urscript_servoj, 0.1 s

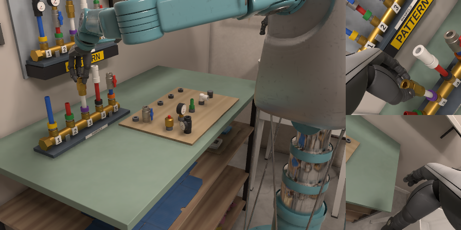R joints 16 39 3 144 38 -110 31, 378 -293 261, 0 0 -100, 100 0 0, 96, tips 15 -12 123, 21 106 124, 4 106 125. L joints 69 68 -72 80 62 -47 24, 565 492 192, 3 8 -100, -99 -9 -4, 18, tips 15 -29 124, 21 -62 125, 3 -61 126. Torso joints 377. Base. Camera -410 901 529, 70 -57 -42, -64 -77 -1
servoj([0.2859, 0.6730, 0.0490, 2.5074, 0.6700, -1.9139, 0.5336]) # right
rq_move(0) # right
set_thumb([0.015, -0.012, 0.123]) # right
set_index([0.021, 0.106, 0.124]) # right
set_middle([0.004, 0.106, 0.125]) # right
servoj([1.1981, 1.1831, -1.2579, 1.4018, 1.0873, -0.8138, 0.4233]) # left
rq_move(208) # left
set_thumb([0.015, -0.029, 0.124]) # left
set_index([0.021, -0.062, 0.125]) # left
set_middle([0.003, -0.061, 0.126]) # left
set_torso([0.377])
set_base([0.000, 0.000, 0.0000])

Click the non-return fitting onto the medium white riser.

servoj([0.2850, 0.6731, 0.0498, 2.5075, 0.6703, -1.9134, 0.5334]) # right
servoj([1.2021, 1.1840, -1.2560, 1.4033, 1.0910, -0.8206, 0.4202]) # left
rq_move(200) # left
set_thumb([0.015, -0.027, 0.124]) # left
set_index([0.021, -0.064, 0.125]) # left
set_middle([0.003, -0.063, 0.126]) # left
set_base([0.000, 0.000, 0.0001])
